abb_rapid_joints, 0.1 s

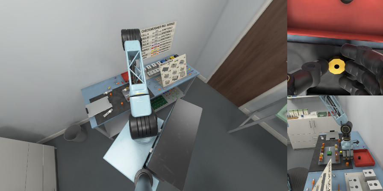R joints 51 60 2 89 -3 31 70, 529 -560 33, 0 0 -100, -46 -89 0, 25, tips 0 -23 175, 30 17 176, 0 26 179, -30 18 177. Torso joints 627. Base. Camera -24 140 967, 28 -50 -82, -87 -49 0
MoveAbsJ [51.4,59.7,2.0,88.9,-3.2,31.3,70.0], vmax, fine, tool0;
g_MoveTo 25.0;
Set_thumb [0.0,-22.6,175.2];
Set_index [30.3,17.2,176.3];
Set_middle [0.0,25.7,178.9];
Set_ring [-30.3,17.8,176.8];
Set_torso [626.8];
Set_base [0.0,0.0,0.0];

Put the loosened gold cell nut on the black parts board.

MoveAbsJ [51.4,59.8,2.0,88.9,-3.3,31.2,69.8], vmax, fine, tool0;
g_MoveTo 26.5;
Set_thumb [0.0,-22.8,175.1];
Set_index [30.3,18.5,176.3];
Set_middle [0.0,26.0,178.7];
Set_ring [-30.3,18.8,176.8];
Set_base [0.1,0.0,0.0];
